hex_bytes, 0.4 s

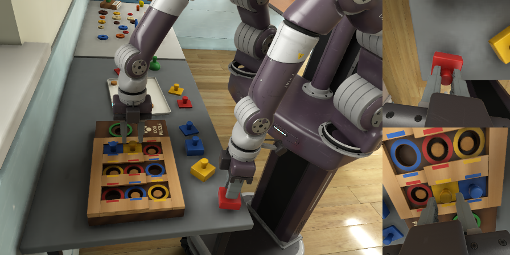R -101 517 620, 0 100 -1, -98 0 -21, 33. L 164 538 479, 0 100 0, 1 0 100, 20. Base. Camera 603, 7 60 80, 99 -12 0

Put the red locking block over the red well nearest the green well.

4A17927E6800800800A739B693C62081F7E8AE4E3F800800800
